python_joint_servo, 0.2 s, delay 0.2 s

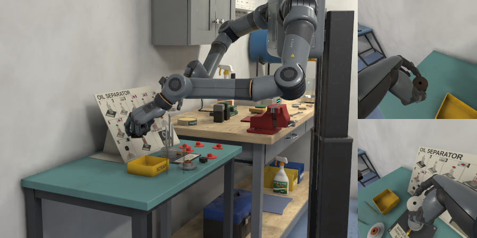R joints 53 64 -94 109 -8 -21 142, 538 -54 206, -3 64 -77, 100 -3 -7, 22, tips 16 18 123, 25 68 125, 6 45 63, -14 43 57. L joints 7 39 -17 94 26 -47 66, 634 322 175, 22 -45 -86, -85 -53 6, 21, tips 17 -21 124, 26 -72 125, 6 -45 63, -14 -43 56. Torso joints 889. Base. Camera 445 1897 502, 3 -98 -17, -100 -3 0
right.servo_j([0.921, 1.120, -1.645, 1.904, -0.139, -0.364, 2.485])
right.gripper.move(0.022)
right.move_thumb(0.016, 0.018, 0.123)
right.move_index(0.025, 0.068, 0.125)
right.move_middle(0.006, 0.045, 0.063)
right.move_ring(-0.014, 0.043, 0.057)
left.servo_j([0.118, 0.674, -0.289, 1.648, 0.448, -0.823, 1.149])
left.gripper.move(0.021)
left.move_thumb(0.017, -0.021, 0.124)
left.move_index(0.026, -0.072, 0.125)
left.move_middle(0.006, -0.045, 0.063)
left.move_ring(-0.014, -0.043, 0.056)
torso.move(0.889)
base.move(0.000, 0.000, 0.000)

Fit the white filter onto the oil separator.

right.servo_j([0.944, 1.059, -1.652, 1.865, -0.103, -0.384, 2.472])
right.gripper.move(0.007)
right.move_thumb(0.018, 0.032, 0.121)
right.move_index(0.024, 0.055, 0.121)
right.move_middle(0.006, 0.045, 0.064)
right.move_ring(-0.013, 0.043, 0.056)
left.servo_j([0.117, 0.674, -0.289, 1.651, 0.446, -0.824, 1.150])
left.gripper.move(0.006)
left.move_thumb(0.019, -0.034, 0.121)
left.move_index(0.025, -0.060, 0.122)
left.move_ring(-0.013, -0.043, 0.056)
